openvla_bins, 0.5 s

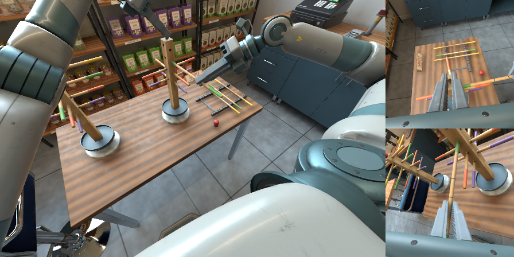R 27 -174 535, -79 37 49, 56 9 83, 9. L -102 -362 553, 52 19 83, 57 65 -51, 9. Base. Camera 1422, 0 -62 -79

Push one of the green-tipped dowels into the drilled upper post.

80 81 166 129 129 129 17 128 128 128 128 128 128 0 128 128 128
